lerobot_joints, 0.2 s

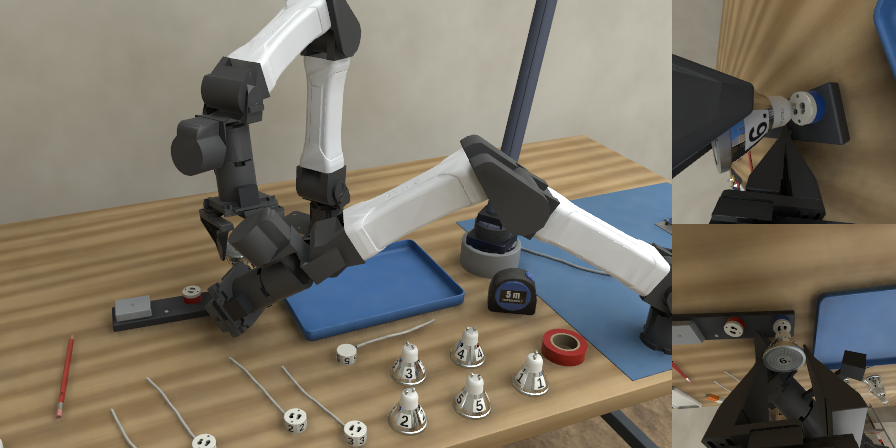R joints 2 -6 116 61 78 -58, 319 -291 90, 14 22 -97, -87 49 -1, 49. L joints 55 60 60 7 74 77, 367 -297 22, 22 -79 -58, -12 56 -82, 0. Camera 1015 349 643, -73 -48 -48, -55 83 0
{"right_j1.pos": 1.9, "right_j2.pos": -5.6, "right_j3.pos": 116.0, "right_j4.pos": 61.0, "right_j5.pos": 77.6, "right_j6.pos": -58.2, "right_grip.pos": 65, "left_j1.pos": 55.3, "left_j2.pos": 60.0, "left_j3.pos": 60.0, "left_j4.pos": 6.8, "left_j5.pos": 74.3, "left_j6.pos": 76.9, "left_grip.pos": 0}

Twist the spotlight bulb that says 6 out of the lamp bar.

{"right_j1.pos": 1.9, "right_j2.pos": -5.6, "right_j3.pos": 116.0, "right_j4.pos": 61.4, "right_j5.pos": 77.6, "right_j6.pos": -58.2, "right_grip.pos": 59, "left_j1.pos": 55.3, "left_j2.pos": 60.0, "left_j3.pos": 60.0, "left_j4.pos": 6.8, "left_j5.pos": 74.3, "left_j6.pos": 76.9, "left_grip.pos": 0}
